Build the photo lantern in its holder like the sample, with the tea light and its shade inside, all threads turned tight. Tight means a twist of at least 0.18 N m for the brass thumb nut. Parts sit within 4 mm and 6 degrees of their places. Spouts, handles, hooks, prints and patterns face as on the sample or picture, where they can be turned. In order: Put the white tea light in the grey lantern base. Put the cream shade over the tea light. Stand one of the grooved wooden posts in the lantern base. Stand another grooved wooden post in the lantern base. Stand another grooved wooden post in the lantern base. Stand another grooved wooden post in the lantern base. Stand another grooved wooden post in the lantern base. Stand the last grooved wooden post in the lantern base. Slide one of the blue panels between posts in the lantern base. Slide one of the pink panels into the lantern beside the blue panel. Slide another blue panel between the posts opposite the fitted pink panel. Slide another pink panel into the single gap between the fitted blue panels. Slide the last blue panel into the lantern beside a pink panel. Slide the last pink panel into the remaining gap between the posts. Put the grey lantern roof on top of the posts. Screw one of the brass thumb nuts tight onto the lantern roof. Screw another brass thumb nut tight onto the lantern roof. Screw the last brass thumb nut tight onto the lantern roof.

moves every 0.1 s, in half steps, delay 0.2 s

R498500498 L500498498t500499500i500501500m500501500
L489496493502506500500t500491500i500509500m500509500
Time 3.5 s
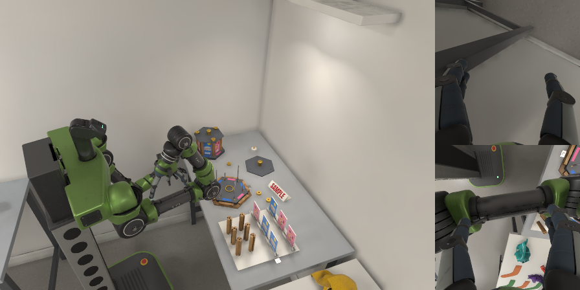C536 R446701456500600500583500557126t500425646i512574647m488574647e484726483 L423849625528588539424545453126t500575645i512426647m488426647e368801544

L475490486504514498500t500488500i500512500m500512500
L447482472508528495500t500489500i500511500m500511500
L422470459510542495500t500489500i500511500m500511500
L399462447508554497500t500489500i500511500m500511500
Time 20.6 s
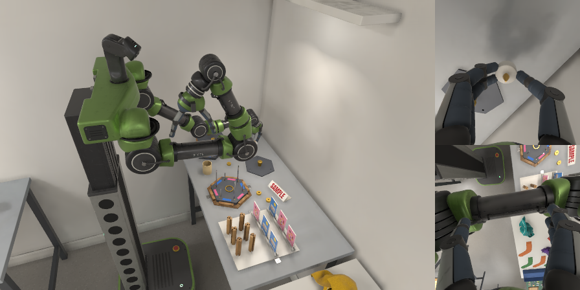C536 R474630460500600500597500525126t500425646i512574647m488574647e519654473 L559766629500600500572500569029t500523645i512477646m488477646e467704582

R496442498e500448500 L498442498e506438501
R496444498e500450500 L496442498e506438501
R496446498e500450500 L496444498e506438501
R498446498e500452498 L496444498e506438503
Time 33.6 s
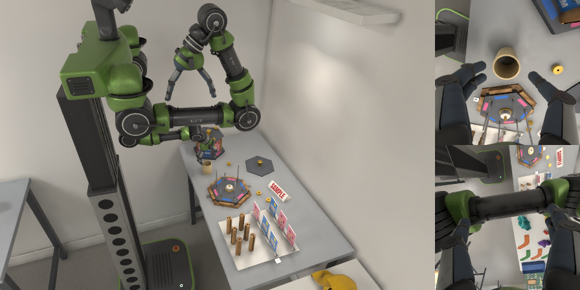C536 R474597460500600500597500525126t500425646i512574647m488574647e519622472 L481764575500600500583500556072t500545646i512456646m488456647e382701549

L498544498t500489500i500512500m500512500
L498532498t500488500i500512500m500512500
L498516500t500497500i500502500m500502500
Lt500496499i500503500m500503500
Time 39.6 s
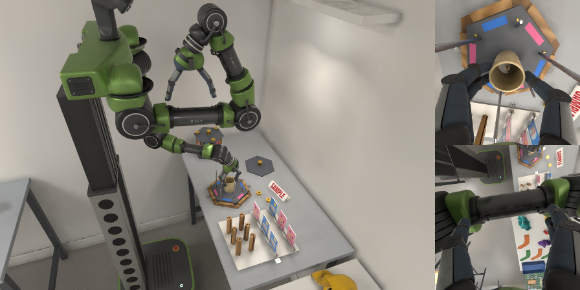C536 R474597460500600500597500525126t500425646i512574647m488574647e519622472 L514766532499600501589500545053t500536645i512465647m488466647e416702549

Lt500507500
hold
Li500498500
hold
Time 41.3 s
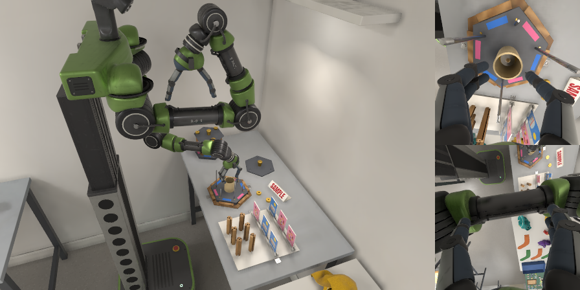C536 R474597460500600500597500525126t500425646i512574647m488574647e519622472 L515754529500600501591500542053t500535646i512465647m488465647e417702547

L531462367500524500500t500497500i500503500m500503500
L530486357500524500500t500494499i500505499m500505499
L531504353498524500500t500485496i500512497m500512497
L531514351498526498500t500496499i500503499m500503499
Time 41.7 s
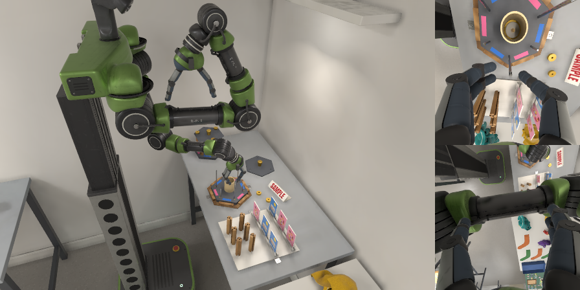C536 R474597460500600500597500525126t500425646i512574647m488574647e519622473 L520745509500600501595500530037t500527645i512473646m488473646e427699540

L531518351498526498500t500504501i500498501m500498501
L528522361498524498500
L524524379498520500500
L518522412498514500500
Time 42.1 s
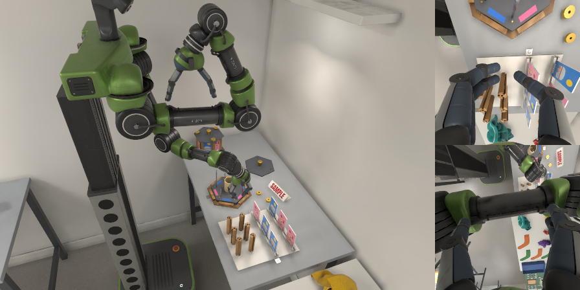C536 R474597460500600500597500525126t500425646i512574647m488574647e519622473 L525748484500600501599500516029t500523644i512477646m488477646e438692527

L510518449498508498500
L504512478498504498500
hold
L498500500
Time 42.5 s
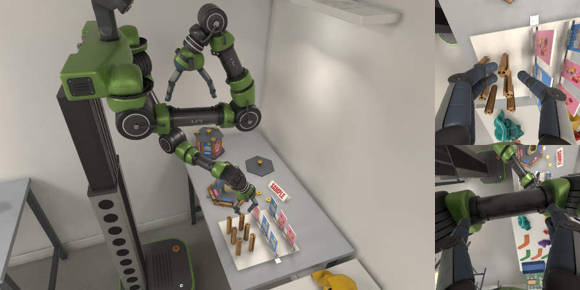C536 R475597459500600500597500525126t500425646i512574647m488574647e519622473 L529752469500600501600500508034t500526645i512475647m488476647e443687520

hold
hold
hold
hold
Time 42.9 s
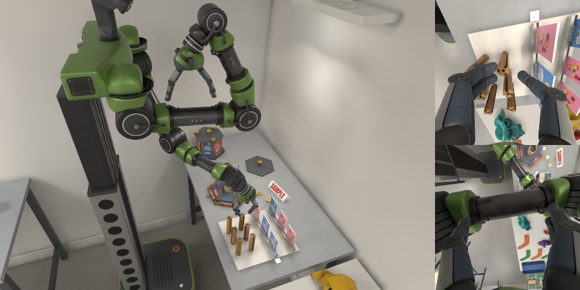C536 R474597460500600500597500525126t500425646i512574647m488574647e519622473 L529752468500600500600500508034t500526645i512475647m488476647e443687520

hold
hold
hold
hold
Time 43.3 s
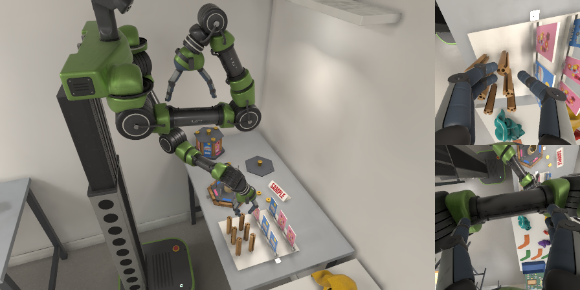C536 R474597459500600500597500525126t500425646i512574647m488574647e519622473 L529752468500600500600500508034t500526645i512475647m488476647e443687520

hold
L498498504
hold
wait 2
L496500500500514500500
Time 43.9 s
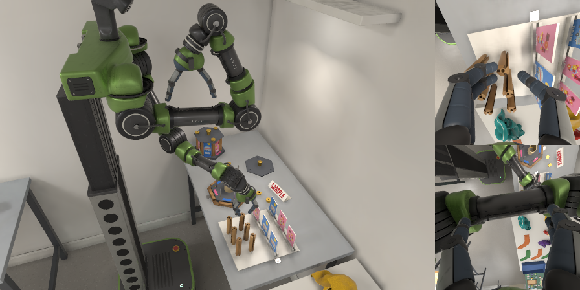C536 R474597459500600500597500525126t500425646i512574647m488574647e519622473 L529752469500600500600500508034t500526645i512475647m488476647e443687520

L494500501500530500500
L492502499500550500500
L492506499500562500500
L492516499498558500500
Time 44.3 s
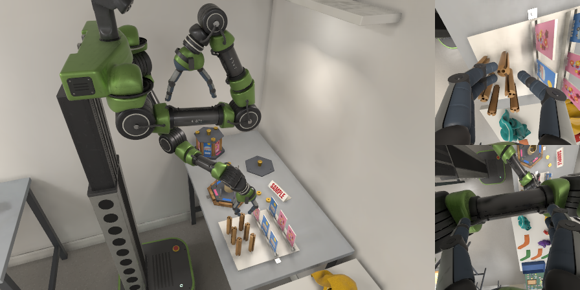C536 R474597459500600500597500525126t500425646i512574647m488574647e519622473 L528753468500600500600500493034t500526645i512475647m488476647e442688522

L494526499498544498500
L496532500498524500500
L496532500t500497500i500504500m500504500
L498522500500504500500t500489500i500512500m500512500
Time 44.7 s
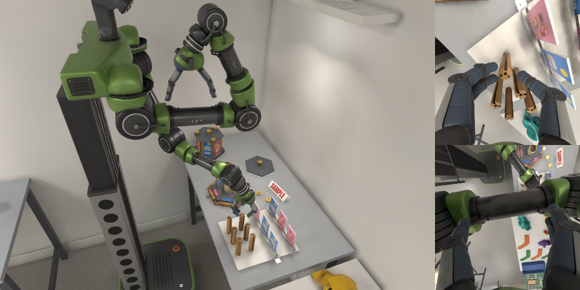C536 R474597460500600500597500525126t500425646i512574647m488574647e519622473 L528757468500600500594500465034t500526645i512475647m488476647e441690524

L496512500t500489500
Lt500498499i500502499m500502499
Lt500492497i500506497m500506497
Lt500484493i500512495m500513495
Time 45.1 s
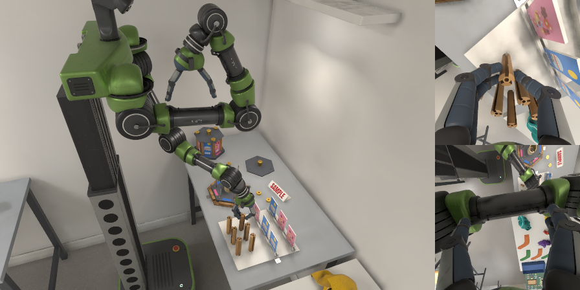C536 R474597459500600500597500525126t500425646i512574647m488574647e519622472 L528760468500600500593500464018t500519646i512484647m488483647e442689524

L498498502t500479491i500516494m500517494
Lm500516494
Lm500517493
hold
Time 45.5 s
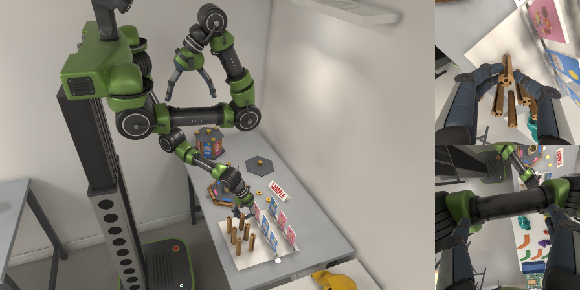C536 R474597460500600500597500525126t500425646i512574647m488574647e519622473 L527760468500600500593500464015t500516644i512485646m488484646e441689524

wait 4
L498490500
L496480502
L493464511500496500500
L486454523500490500500
L472448551500480498500
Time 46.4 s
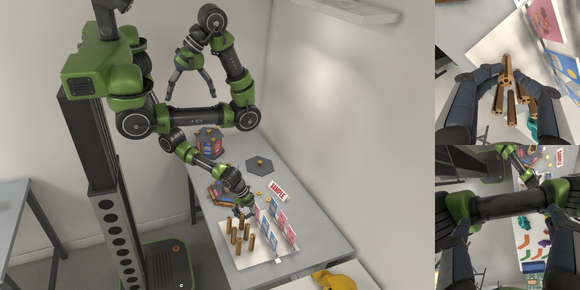C536 R474597459500600500597500525126t500425646i512574647m488574647e519622472 L527758468500600500593500464015t500516644i512485645m488484646e441690525

L459448578500470498500
L443450605500460500500
L436452620500454500500
L431454630500450502500
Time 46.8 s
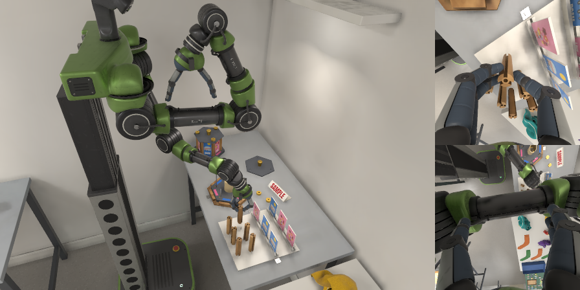C536 R475597459500600500597500525126t500425646i512574647m488574647e519622473 L523750477501600500597499476014t500516644i512485646m488484646e432696532

L429456633500448500500
L429458633502448500500
L433462626502450500500
L441474608502458502500
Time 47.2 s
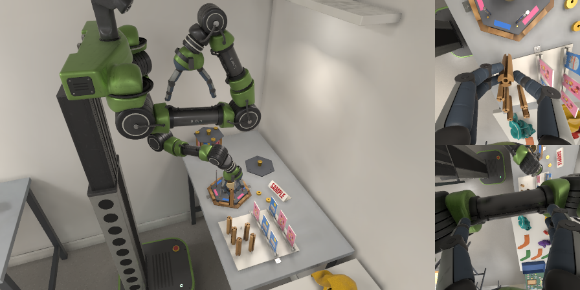C536 R474597460500600500597500525126t500425646i512574647m488574647e519622472 L512742499501600499600499505014t500516644i512485646m488484646e418701543

L453486586502466502500
L470500553502478502500
L484506529
hold
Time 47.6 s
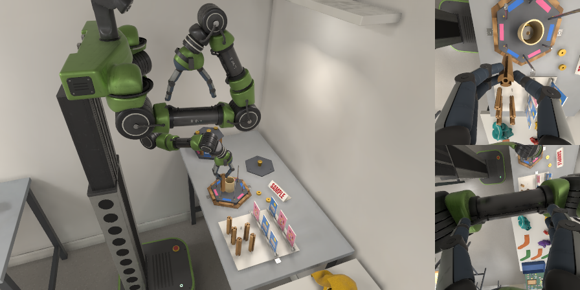C536 R474597460500600500597500525126t500425646i512574647m488574647e519622472 L502738516501600499596499528014t500516644i512485646m488484646e409703549

hold
hold
hold
hold
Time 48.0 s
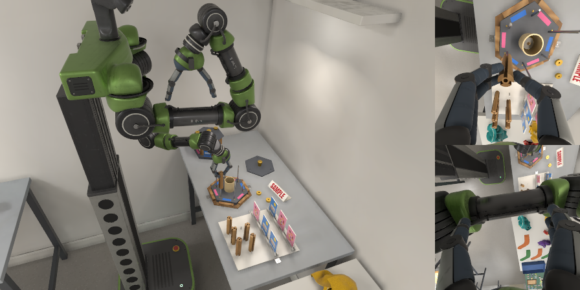C536 R474597460500600500597500525126t500425646i512574647m488574647e519622472 L502739519500600500595500531014t500516644i512485646m488484646e409703550

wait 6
L498500498
hold
hold
hold
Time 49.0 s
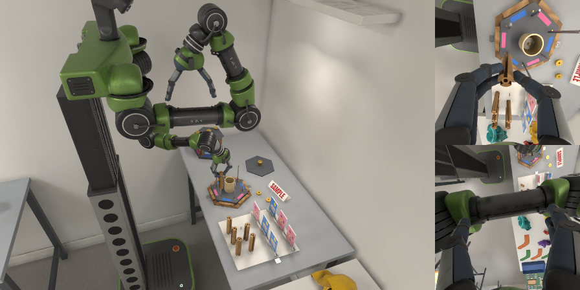C536 R474597460500600500597500525126t500425646i512574647m488574647e519622472 L502739518500600500595500531014t500516644i512485646m488484646e409703549

hold
L500500502498506500500
L500504502496514502500
L500506502496516502500
L500510502498514502500
L498510502498508502500
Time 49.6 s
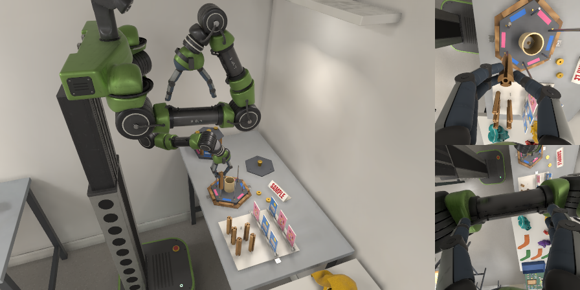C536 R474597460500600500597500525126t500425646i512574647m488574647e519622472 L502739518500600499596501527014t500516644i512485646m488484646e408703550

L498512500
L498510500
L498508500
hold
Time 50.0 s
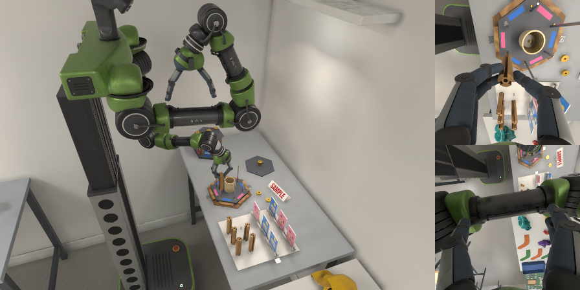C536 R474597460500600500597500525126t500425646i512574647m488574647e519622472 L502741519498600498597502522014t500516644i512485646m488484646e408703550

L498502500
hold
hold
hold
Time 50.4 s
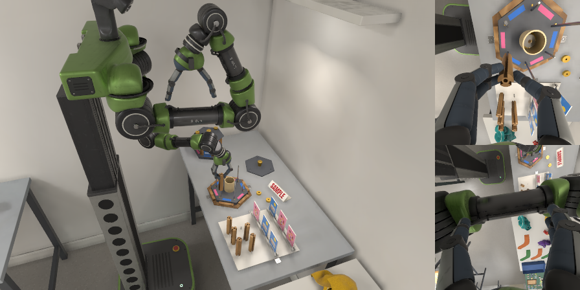C536 R474597460500600500597500525126t500425646i512574647m488574647e519622472 L502742519498600498597502522014t500516644i512485646m488484646e408703550

L498512500
L498526500
L496548502
L496560502502502500500
L496560500
